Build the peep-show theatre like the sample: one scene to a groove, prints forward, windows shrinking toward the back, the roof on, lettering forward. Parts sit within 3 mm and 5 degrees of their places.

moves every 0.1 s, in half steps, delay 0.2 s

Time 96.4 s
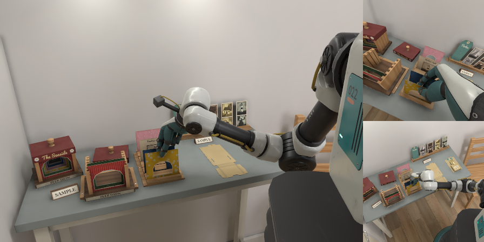C522 R483603445467592480469510595000t515541623i524552625m506553625r490540563l479539557e579592419

R495390497516500504500r500500497l500500498
R479386491518500506500l500500498
R456400483516502504500
R423436475511502503500t502514495r500501498l500501498
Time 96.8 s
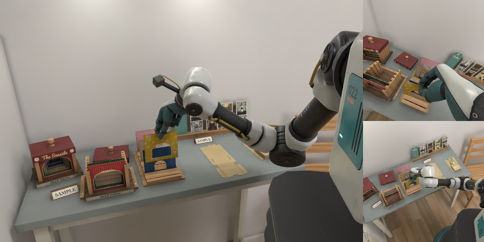C522 R481584446464593488469500595000t515541624i524552625m506553625r490540559l479540554e569589421

R396472468507504502500
R383496465
R384502462r499501499l500501499
R391508465502502501500
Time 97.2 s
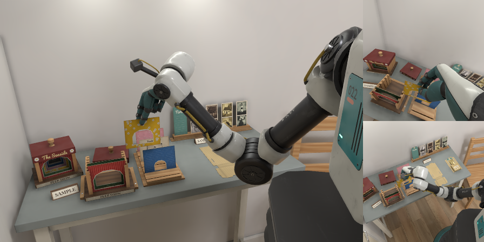C522 R463576440463593494471495596000t515541624i524552625m506553625r490541557l479541552e541590400

R403510468502504501500
R427512474r500501499
R454510481
R479506491502500501500
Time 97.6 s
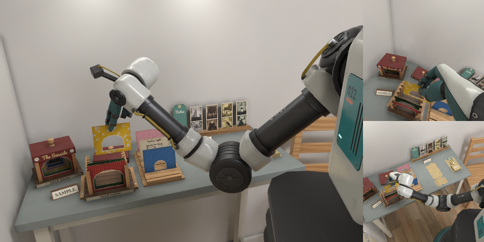C522 R443578434463593495473494596000t515541624i524552625m506553625r490542557l478541551e527584388

hold
hold
hold
hold
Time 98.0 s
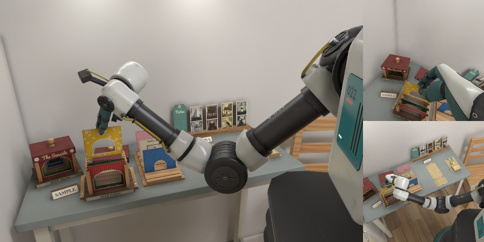C522 R440580434462593496473493596000t515541624i524552625m506553625r490542556l478541551e526583386

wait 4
R505496497
hold
R503496497
hold
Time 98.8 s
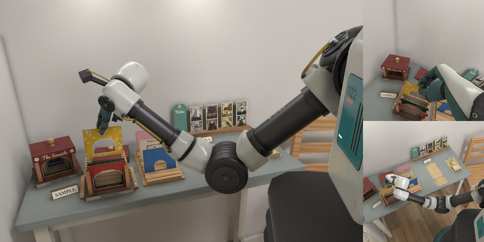C522 R441580434462593496473493596000t515541624i524552625m506553625r490542556l478541551e526583386

hold
R499508496501502498500
R498520494505502497500
R498528494505502497500
R501530496
R501540498
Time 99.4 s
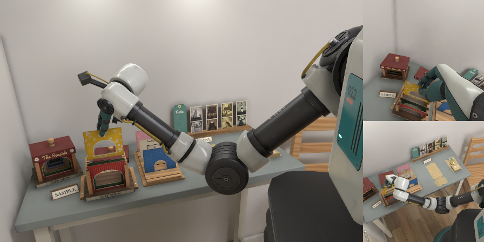C522 R440583433464593498474492596000t515541624i524552625m506553625r490542556l478541551e527584385

R501552498
R501564498
R501568498
R501556498
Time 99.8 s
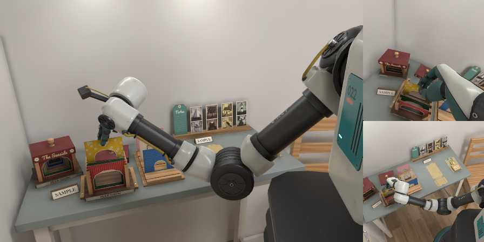C522 R440590433464593499474491596000t515541624i524552625m506553625r490542556l478541551e530587384

R503534497
R503514497
R501502498
hold
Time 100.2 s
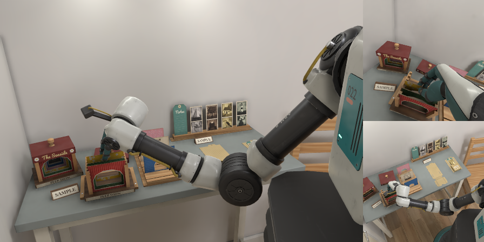C522 R440602433464593499474491596000t515541624i524552625m506553625r490542556l478541551e534590383

hold
hold
R502496499t501510497i498494498m500495498
R501494502t500503499i499498499m500498499
R500490500t500499500i500501500m500501500
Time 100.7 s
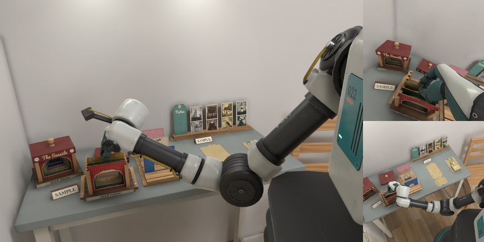C522 R440603433464593499474491596000t515541624i524552625m506553625r490542556l478541551e534590383

R502482499t500497500i500503500m500503500
R505464503t500497500i500504500m500504500
R508452514
R521456546496500501500i500504500m500502500r500499502l500499501
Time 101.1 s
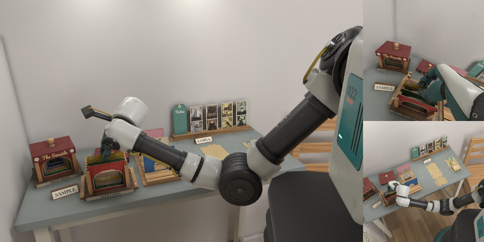C522 R440600434464593499474491596003t514538624i524555625m506556625r490542556l478541551e533589384

R536474580492498502500r500499504
R546486602490498501500t501499500m500501500r500499503l501498505
R549494605490498501500r500499506l501499504
R548494603490498501500
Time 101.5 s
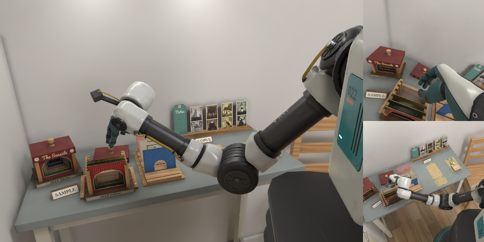C522 R446594447464593494473495596007t515536624i524559625m506558625r490541559l478540553e537588398

R548494601490496501500r500499504l500500502
R548494603490496501500r500500502
R548494603490498501500r500500502l500500502
R548496603490498503500
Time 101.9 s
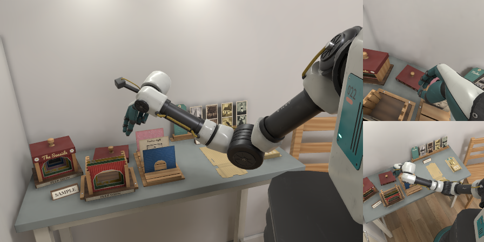C522 R455594468464592487471502596008t515536624i524559625m506558625r490540565l478539557e547583419

R546498602490498503500l500500502
R545514592492498502500
R538528575492500500500
R527546538l501500501
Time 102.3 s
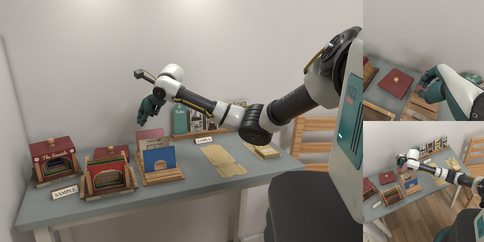C522 R464595488463591480469508595008t515536624i524559625m506558625r490540566l478539559e557574434

R513550509498500501500
R506546490
R503530489
R502514493
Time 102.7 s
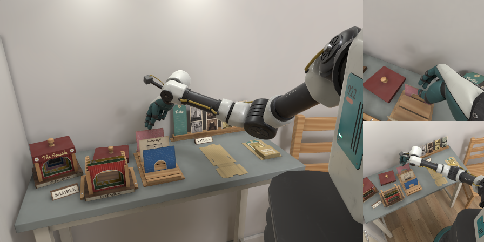C522 R467605493463590477469511594008t515536624i524559625m506558625r490540566l479539560e560575435

hold
hold
hold
hold
hold
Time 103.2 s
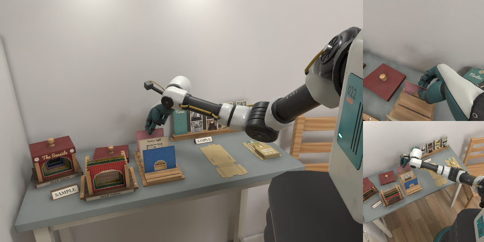C522 R467607492463590478469511595008t515536624i524559625m506558625r490540566l479539560e560575434

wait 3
Rt500504500i500495500m500495500
hold
Rt500504500i500494500m500495500
Rt500504500i500495500m500496500
Rt500501499i500498499m500499499
Rt501508497i499496498m500497498r500500499l500500498
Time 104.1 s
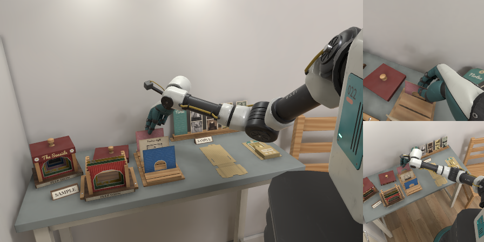C522 R467607492463590478469511595000t515539624i524554626m506553626r490540566l479539560e560575434

R501492498t501514495i498495497m500495497r500500497
R499484498t501515494i498494497m499494497l501500497
R500468500502500501500i498493497m499493497r500500497
R501448502r500500497l501500497
